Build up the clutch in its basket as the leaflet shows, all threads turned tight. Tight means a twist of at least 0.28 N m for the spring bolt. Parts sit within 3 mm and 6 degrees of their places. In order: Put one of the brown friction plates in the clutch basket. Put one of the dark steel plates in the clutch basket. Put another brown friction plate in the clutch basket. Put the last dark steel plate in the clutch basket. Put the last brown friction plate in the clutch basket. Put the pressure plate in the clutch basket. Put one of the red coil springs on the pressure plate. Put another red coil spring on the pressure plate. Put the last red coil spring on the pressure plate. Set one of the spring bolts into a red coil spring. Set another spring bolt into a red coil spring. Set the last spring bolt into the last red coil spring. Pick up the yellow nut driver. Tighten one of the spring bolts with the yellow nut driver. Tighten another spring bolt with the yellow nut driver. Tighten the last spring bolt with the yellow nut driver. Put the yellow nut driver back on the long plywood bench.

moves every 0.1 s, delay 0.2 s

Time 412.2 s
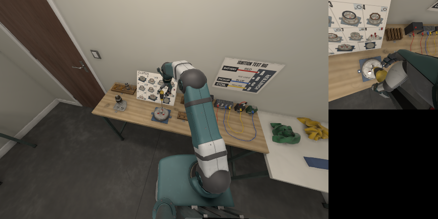C554 R497661405451580464565560546066t515506624i524587625m506588625e526568328 E501554

R494500501500443500500
R494500501500443500500
R494500500500443500500
R494500498500442500500
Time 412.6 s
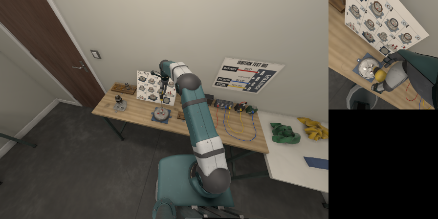C554 R496661405494580440508560579066t515506624i524587625m506588625e523576332 E501554

R494500496500441500500
R495500495500441500500
R497500495500444500500
R498500495500450500500
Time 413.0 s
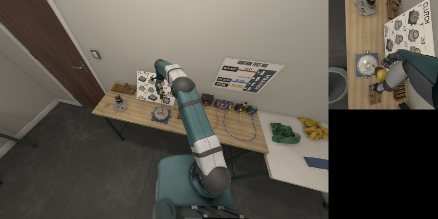C554 R495661405542580457445560557066t515506624i524587625m506588625e519578332 E501554

R499499496500458500500
R500500497500468500500
R500500497500479500500
R500500499500490500500
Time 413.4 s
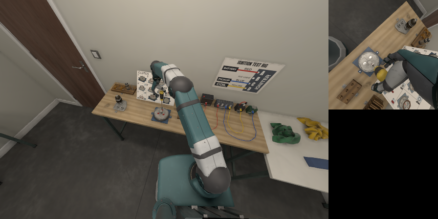C554 R495661404560580494421560509066t515506624i524587625m506588625e517575329 E501554

hold
R501500500
hold
hold
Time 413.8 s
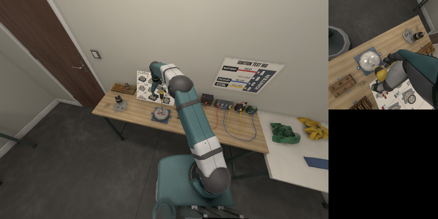C554 R495661404560580502420560498066t515506624i524587625m506588625e517574329 E501554

hold
hold
Rt500506500i500494500m500495500
hold
R500500500500501500500t500505500i500494500m500495500
